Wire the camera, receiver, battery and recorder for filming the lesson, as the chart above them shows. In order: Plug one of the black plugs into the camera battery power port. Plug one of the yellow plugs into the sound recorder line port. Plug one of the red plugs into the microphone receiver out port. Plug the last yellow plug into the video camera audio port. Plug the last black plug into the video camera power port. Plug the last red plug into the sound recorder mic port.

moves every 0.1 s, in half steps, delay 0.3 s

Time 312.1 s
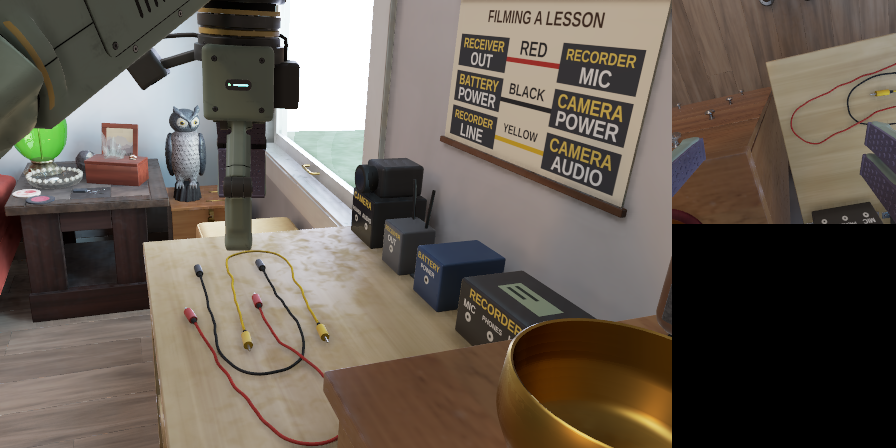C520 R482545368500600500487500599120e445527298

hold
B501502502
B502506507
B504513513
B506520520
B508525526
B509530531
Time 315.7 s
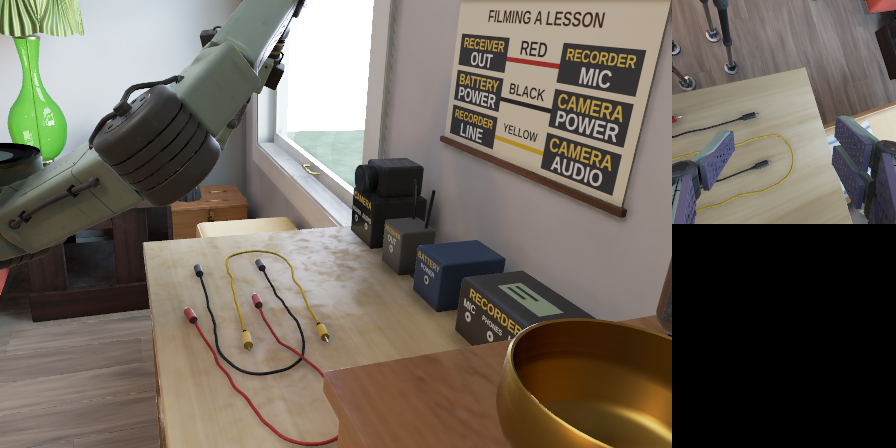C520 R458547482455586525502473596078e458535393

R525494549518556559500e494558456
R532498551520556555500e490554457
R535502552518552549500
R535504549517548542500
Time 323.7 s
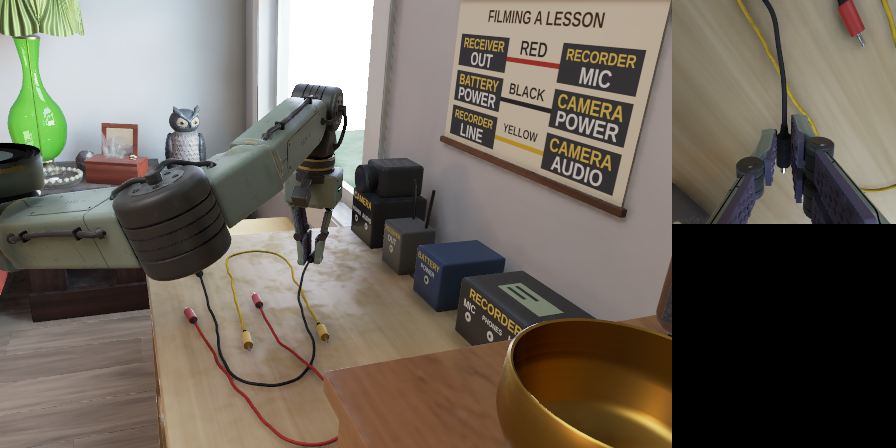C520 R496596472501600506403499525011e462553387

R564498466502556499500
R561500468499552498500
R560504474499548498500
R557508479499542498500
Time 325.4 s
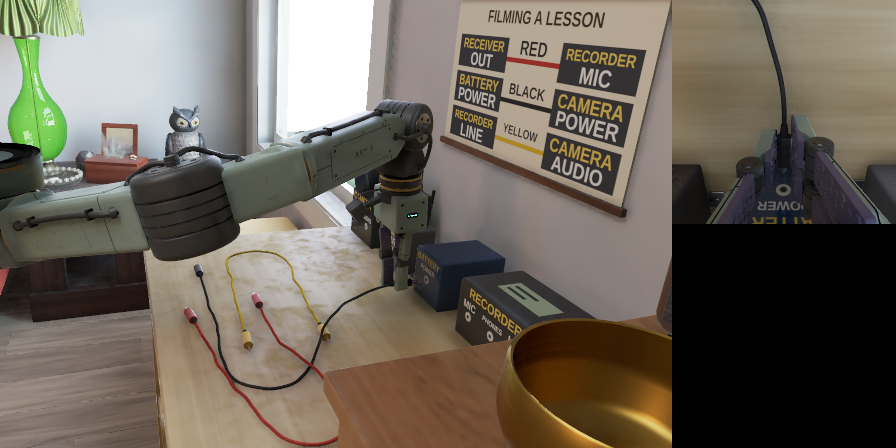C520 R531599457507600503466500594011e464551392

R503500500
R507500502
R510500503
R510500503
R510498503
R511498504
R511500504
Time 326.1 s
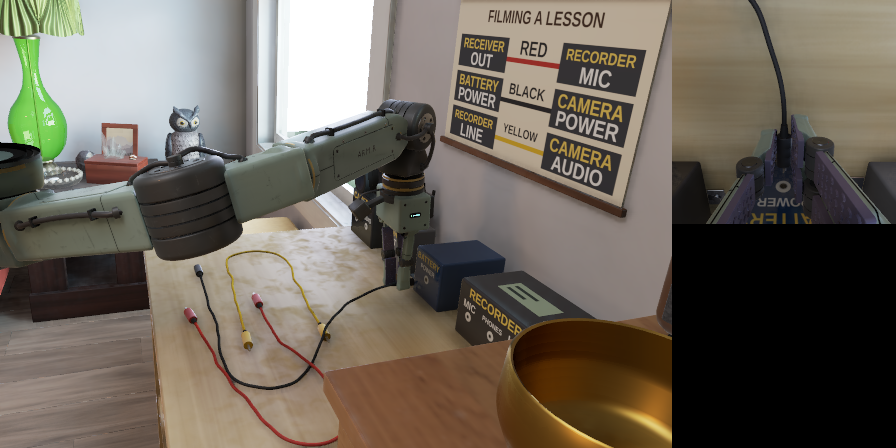C520 R532599457507600503466500594011e465551393

R511500504
R511500504
R511500504
R512500503
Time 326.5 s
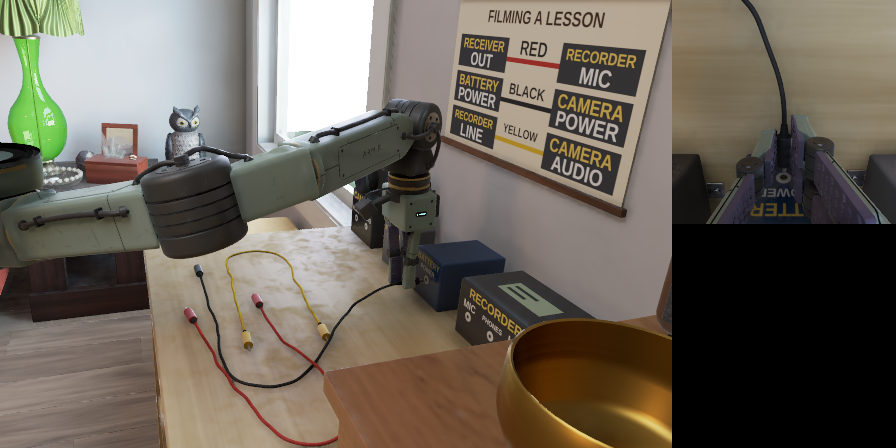C520 R535599458507600503466500594011e466551395

R512500503
R514500505
R514500505
R514500505
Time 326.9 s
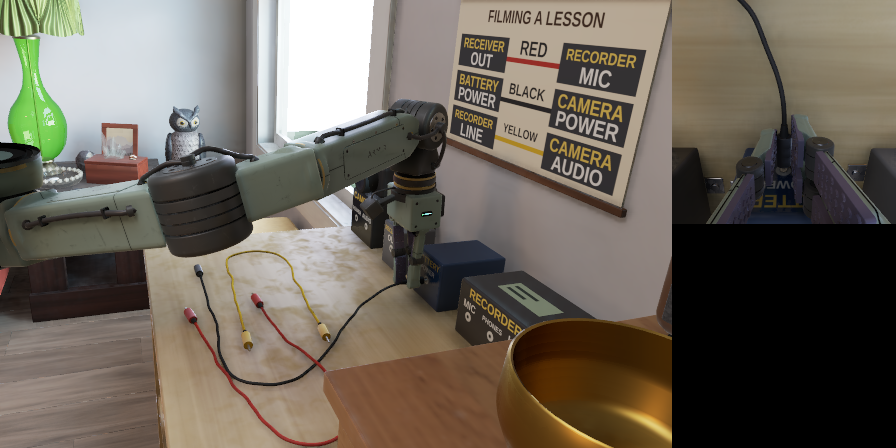C520 R537599459506600503466500594011e467552397

R512500503
R510500503
hold
hold
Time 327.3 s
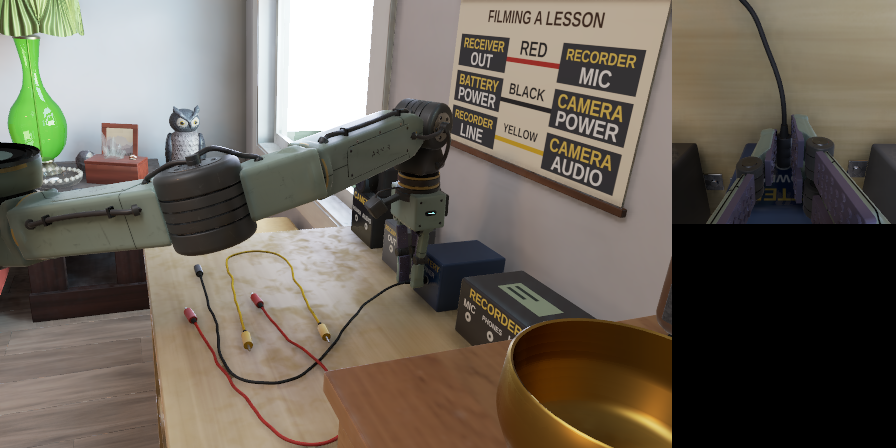C520 R538599459506600502466500594011e468552399

R503502500
R499502498
R496500498
hold
hold
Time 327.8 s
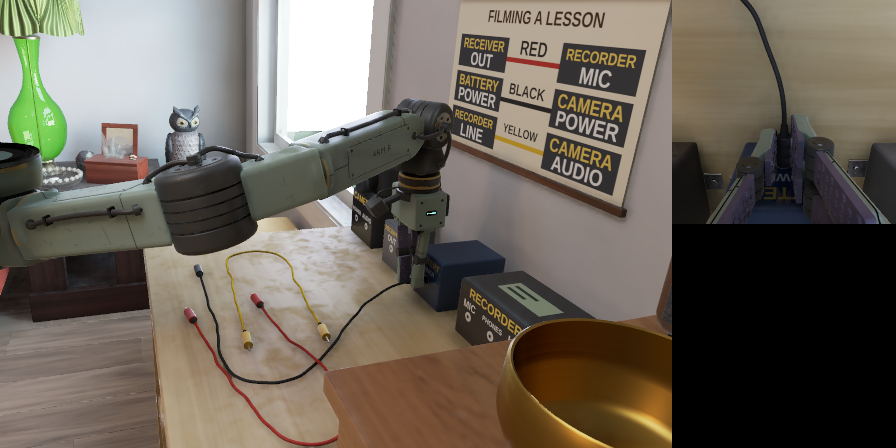C520 R538598460506600502466500594011e468552399

R499500498500500500510
hold
R500500500
hold
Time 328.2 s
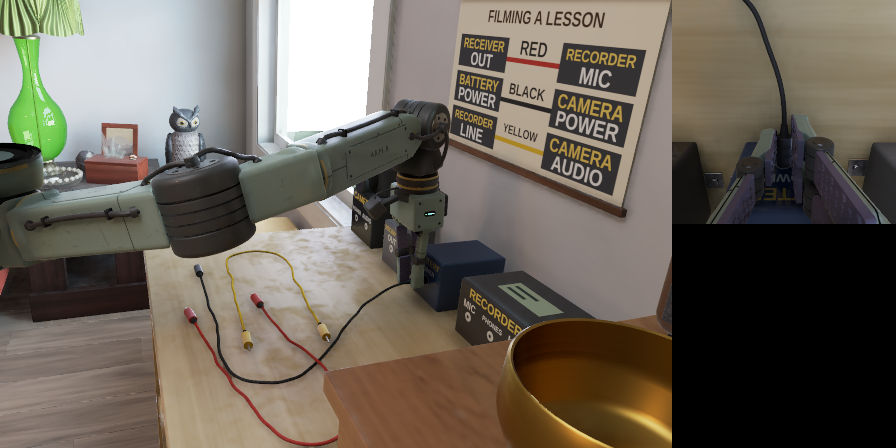C520 R538599460507600503466500594011e468552398

hold
hold
hold
hold
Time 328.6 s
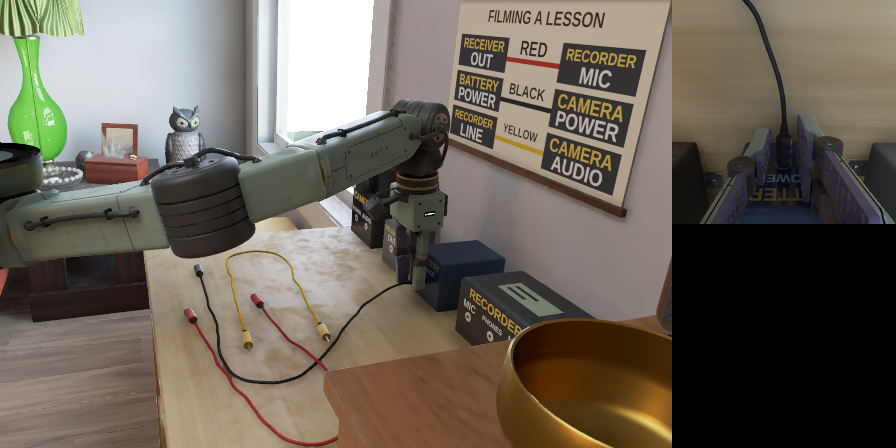C520 R538599460507600503466500594022e468552398

R495494496500502500500
R488488494500504500500
R474478490500510500500e484478482
R459472483498518501500e475474471
R446472473498530501500e467472460
R442478467501540502520e462474454
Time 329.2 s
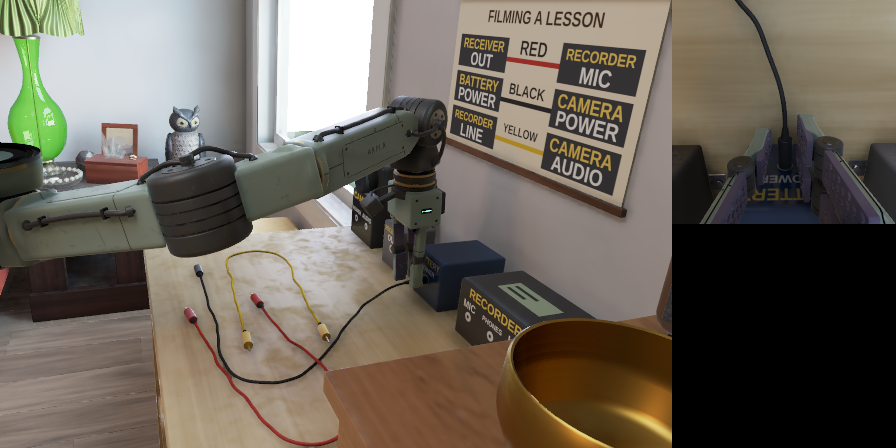C520 R537597459507600503468500595022e467552396

R442486464501550502500e460476455
R448494465500556503500e462478461
R454502467500558503500e469486466
R460506468502560503500e479510466
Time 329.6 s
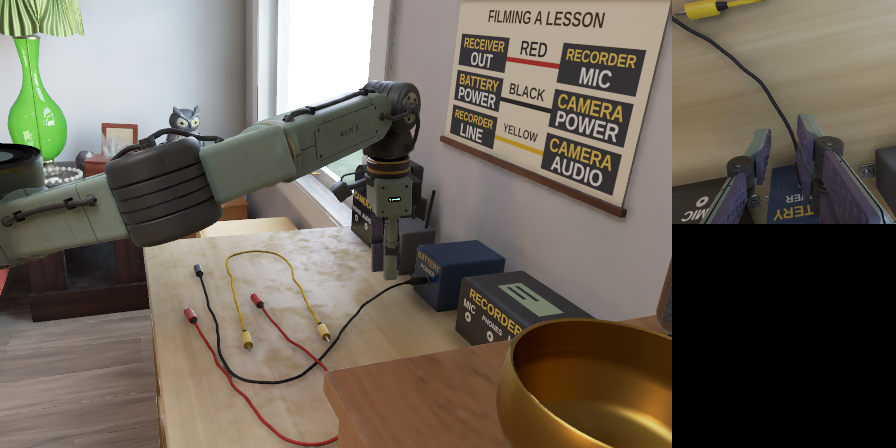C520 R526592453508600501488500599022e460546388

R463506468501560502500e478510469
R464506470500558503500
R464506470500558503500
R467510470500558503500
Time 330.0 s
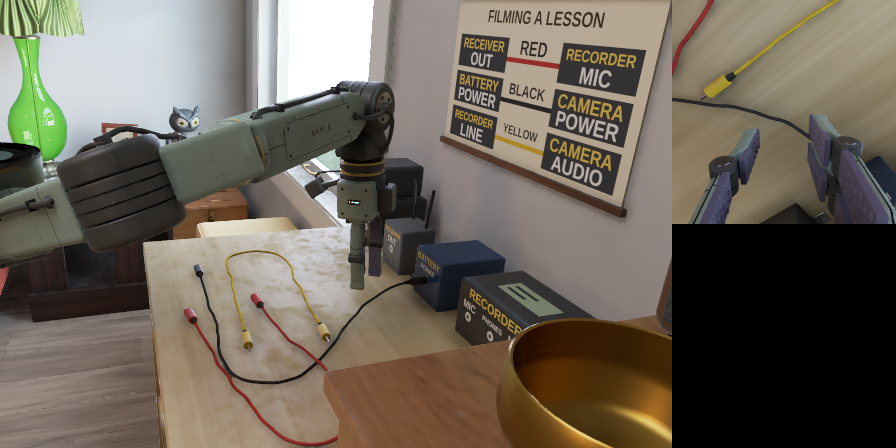C520 R515592445507600498537499593042e453544379

R470514475501558502500e477502477
R471516479501558502500e485518477
R474516480501554502500
R478516481501550502500
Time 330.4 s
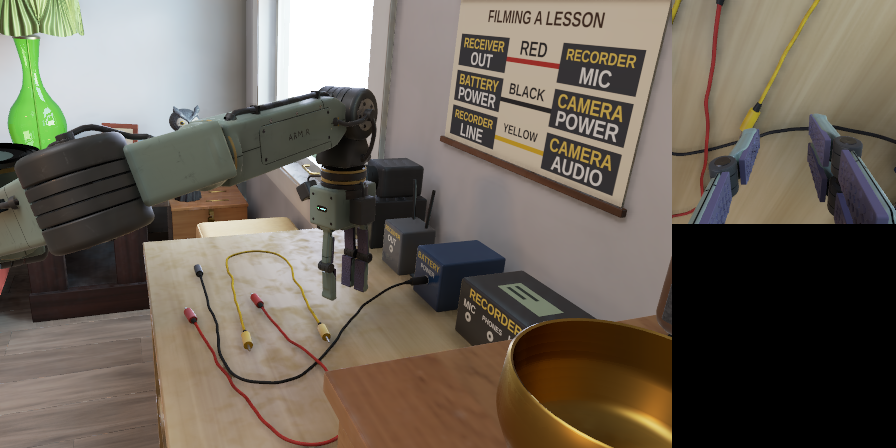C520 R507594439504600496573500568042e447542374

R485512487500536500500
R490508490498524501500
R495504496
R500502500500504500500
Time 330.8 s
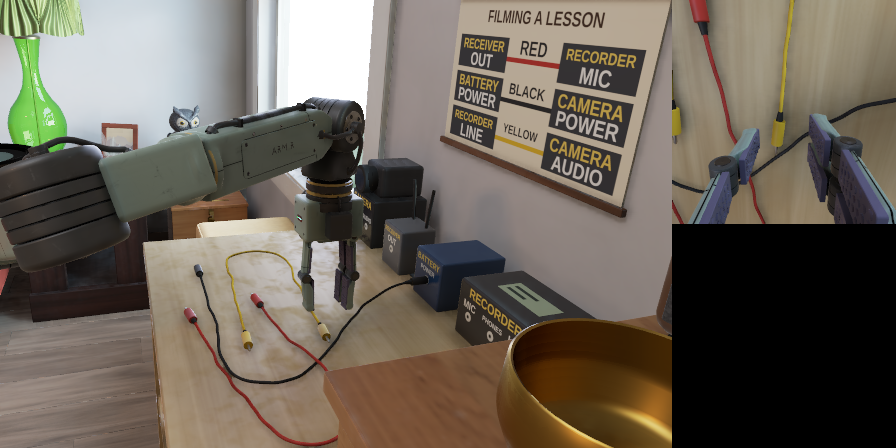C520 R502597434502600495594499535042e443544369

R500500500
hold
R500500500501500502481
R501506502
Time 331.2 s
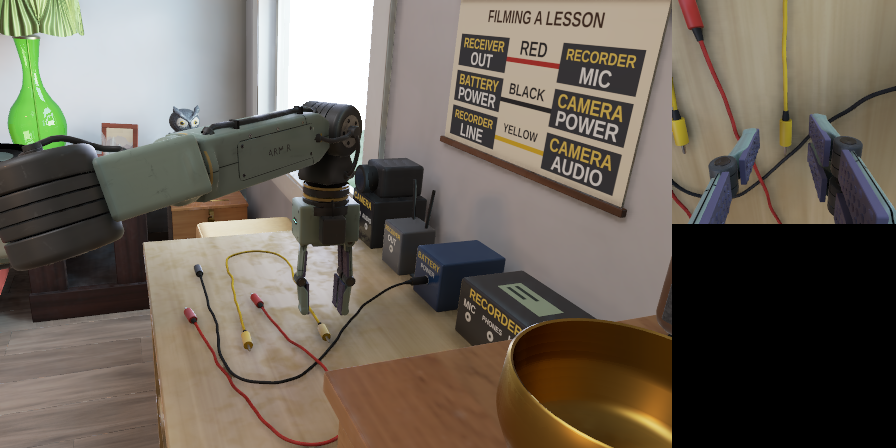C520 R501598434502600495596500527042e442544368

R503512500503500500500
R502520499506498501500
R502526499507500502500
R501528502504500502500e501512494
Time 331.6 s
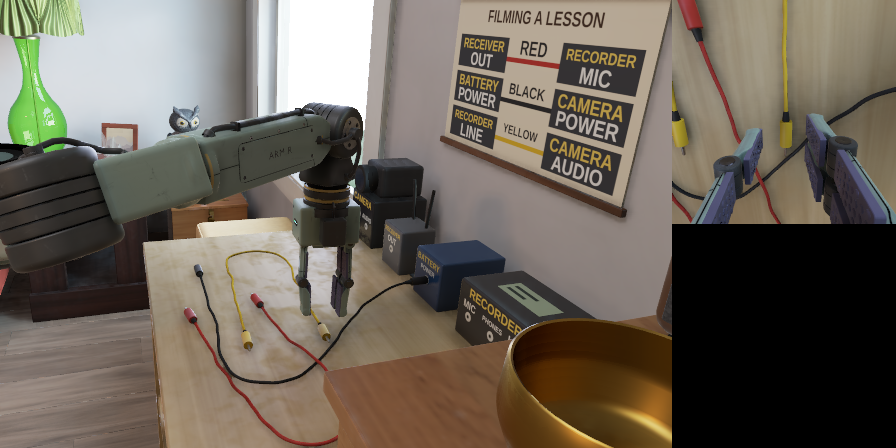C520 R501599434501600495596500527033e442544368

R501524502
R500516500
R500510500
hold
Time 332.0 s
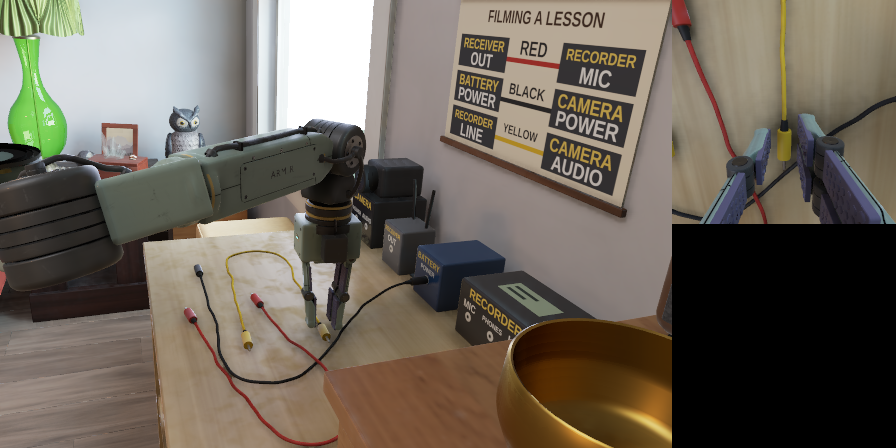C520 R502604434500600499596500528023e442548367

hold
R500500500500500500477
hold
hold
hold
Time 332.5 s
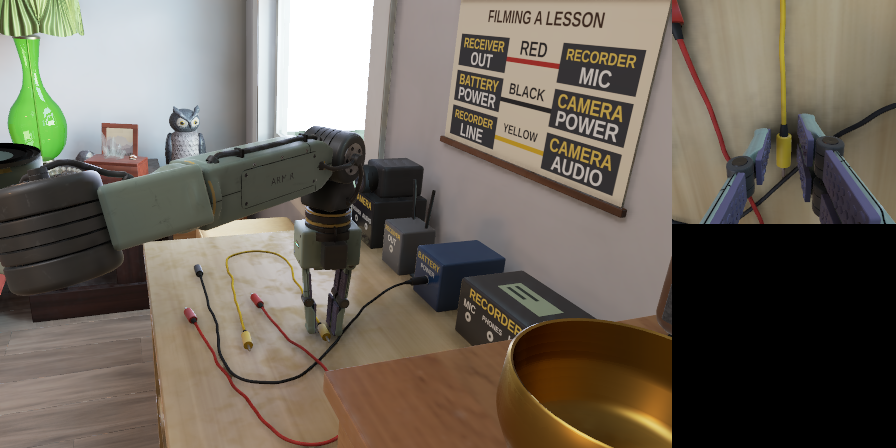C520 R502606434500600499596500528023e442549366

hold
hold
hold
hold
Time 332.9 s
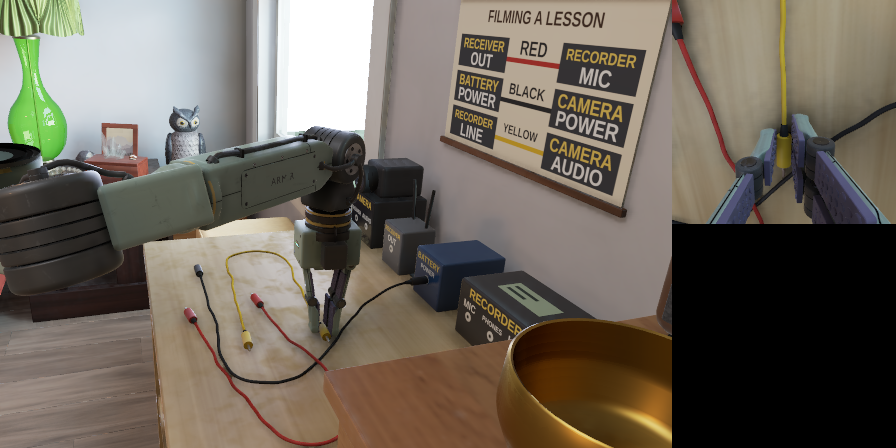C520 R502606434500600499596500528012e442549366

hold
hold
R503494498500498500500
R508484494500494500500
R516472488500488500500
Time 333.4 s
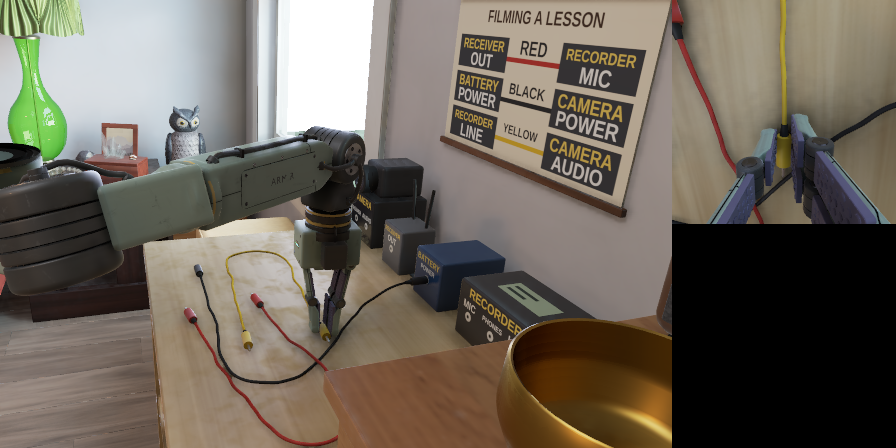C520 R502606434500600499596500528011e442549366

R524464482500482500500
R530466474500472500500
R540472470500462500500
R546482465500454500500e510504507
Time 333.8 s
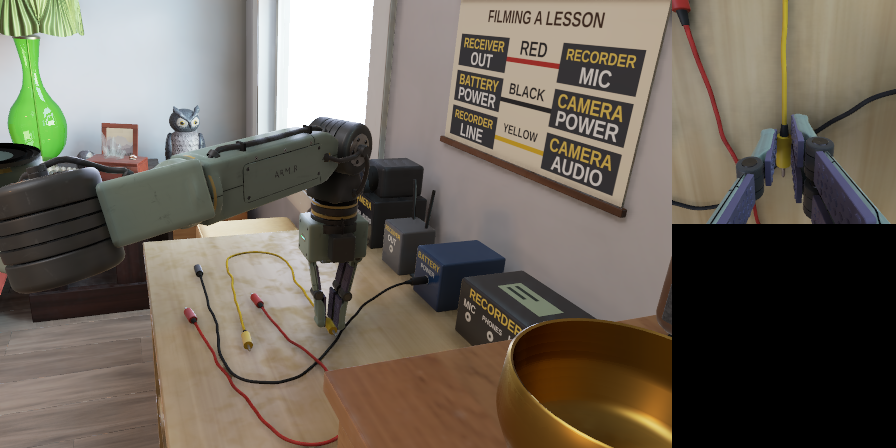C520 R504602432500600499594500534011e442548367

R549494462499448498500
R549498462498446497500
R551498461499444498500
R550498459499444498500
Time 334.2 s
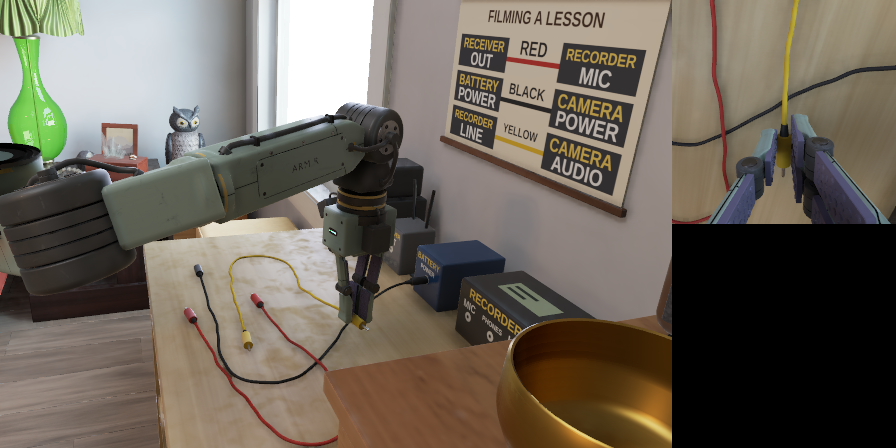C520 R513597425500600500580501560011e444549368

R548500461499444498500e516510511
R549500462499442498500e515506513
R551498461500444497500e517506515
R551498461500444497500
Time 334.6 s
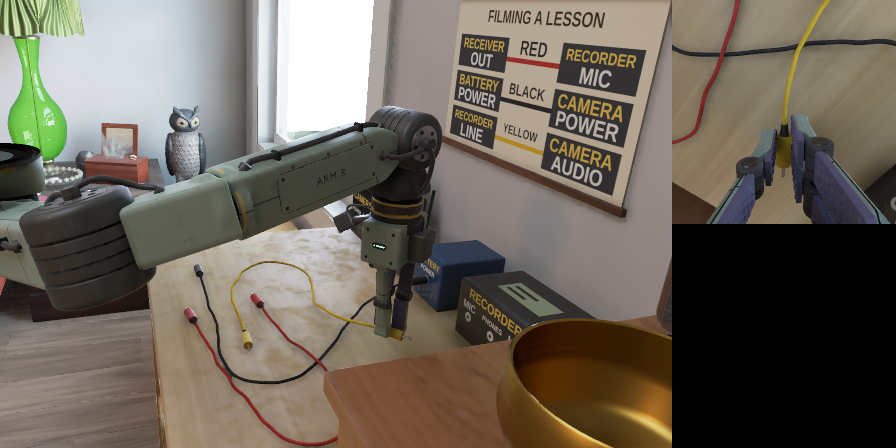C520 R523596417501600499552500585011e448553370

R552498463499444496500
R550502469499448496500
R550506474499452498500
R548510481499460498500
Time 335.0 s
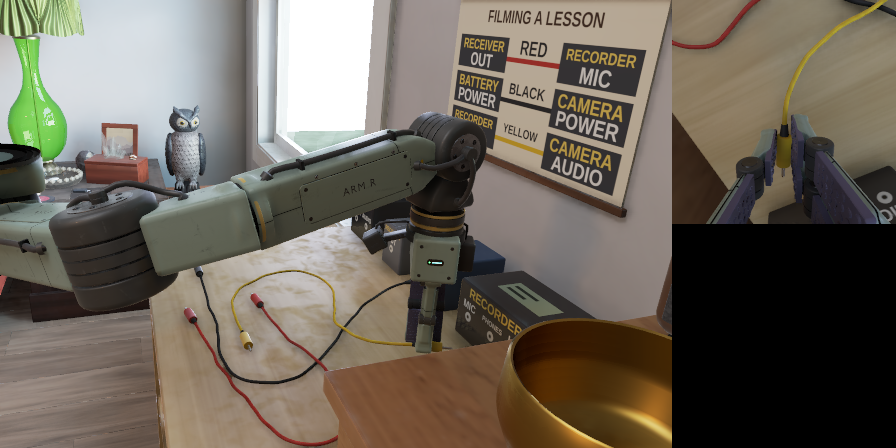C520 R535596407502600501506499600011e452555373

R541510488499468498500
R531506491499478498500e517498525
R519504495499488498500
R510502500499494498500
